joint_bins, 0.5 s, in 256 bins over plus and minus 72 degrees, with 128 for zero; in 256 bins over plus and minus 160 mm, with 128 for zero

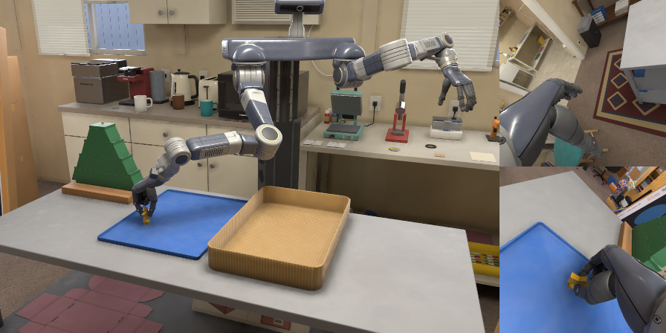R joints 10 55 79 73 -82 -64 53, 305 -633 45, 0 0 -100, -58 -82 0, 3, tips 15 34 124, 16 61 126, 6 43 75, -10 41 66, -22 39 60. L joints 4 109 79 101 -75 -105 -101, 366 472 336, 0 0 -100, -100 0 0, 96, tips 15 12 123, 21 -106 124, 4 -106 125, -13 -107 122, -28 -104 102. Torso joints 621. Base. Camera 1631 -737 629, -90 31 -32, 32 95 0

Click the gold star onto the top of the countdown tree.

128 128 128 128 128 128 128 0 129 134 127 128 122 127 128 128 127 128 128 127 128 128 128 128 128 128 128 128 128 128 255 128 128 128 128 128 128 128 128 128 128 128 128 128 128 128 128 128 128 128
